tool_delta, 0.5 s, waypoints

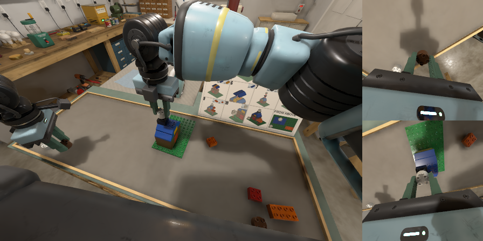R -65 281 284, 1 100 0, 94 -1 -35, 30. L -400 361 212, 0 100 0, 40 0 -92, 31. Base. Head 10 49. Camera 442, 0 75 66, 100 0 0

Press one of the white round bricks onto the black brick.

R499500512500500500470 L500500500500500500469 B500500500
